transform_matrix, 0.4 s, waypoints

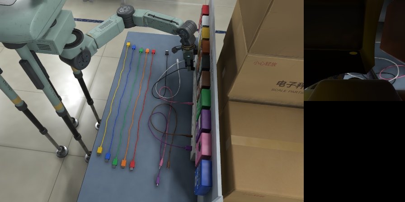R 782 163 65, 17 1 -99, 2 -100 0, 19. Base. Camera 693 -717 975, -8 56 -82, 99 14 0
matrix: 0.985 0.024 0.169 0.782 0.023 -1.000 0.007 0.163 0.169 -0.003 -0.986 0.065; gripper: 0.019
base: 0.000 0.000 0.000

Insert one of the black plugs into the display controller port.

matrix: 0.985 0.025 0.169 0.782 0.024 -1.000 0.008 0.163 0.169 -0.003 -0.986 0.065; gripper: 0.034
